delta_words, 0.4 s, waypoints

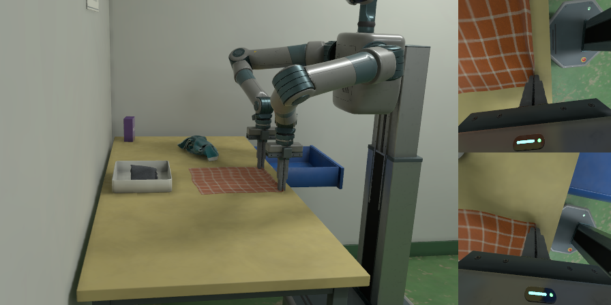R 155 569 2058, -1 100 0, 98 1 20, 2. L 214 569 1771, 0 100 0, 98 0 20, 2. Base. Camera 708, 1 24 97, 100 -4 0

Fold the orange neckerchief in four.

R left 20 up 32 near 3 tipright 1 close 2 L left 19 up 33 near 4 close 2 B500500500
